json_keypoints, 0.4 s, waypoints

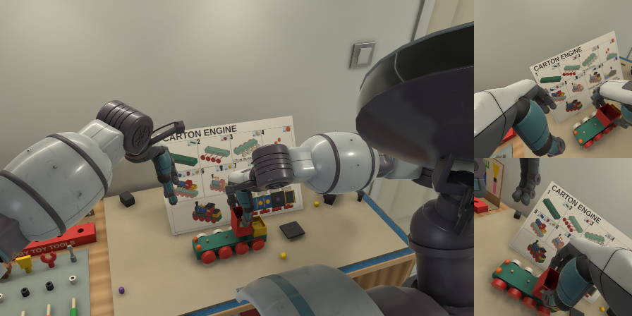R 642 54 131, 0 0 -100, 100 3 0, 45, tips 23 23 153, 33 89 154, 9 89 155. L 669 232 237, -19 -23 -96, -98 12 16, 68, tips 21 -13 153, 34 -102 155, 9 -102 154. Base. Camera -66 326 822, 78 -28 -56, -33 -94 2
{"right": {"points": [642.4, 53.7, 251.2, 609.6, 52.8, 131.2, 674.9, 54.5, 131.2], "thumb": [22.6, 23.5, 153.2], "index": [33.5, 89.4, 154.3], "middle": [9.2, 88.9, 154.5]}, "left": {"points": [691.5, 259.3, 352.2, 626.0, 237.1, 244.7, 712.2, 226.9, 230.3], "thumb": [21.2, -13.2, 153.4], "index": [33.9, -101.5, 154.7], "middle": [9.4, -101.8, 154.1]}, "base": [0.0, 0.0, 0.000]}

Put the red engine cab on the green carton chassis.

{"right": {"points": [641.1, 52.5, 241.9, 616.6, 52.5, 121.8, 667.0, 53.9, 122.1], "thumb": [23.5, 32.5, 152.1], "index": [33.6, 85.2, 153.8], "middle": [9.0, 84.9, 153.6]}, "left": {"points": [691.5, 259.4, 351.7, 626.0, 237.2, 244.2, 712.0, 227.1, 229.8], "thumb": [21.0, -13.4, 153.4], "index": [33.9, -101.7, 154.7], "middle": [9.3, -101.5, 154.1]}}
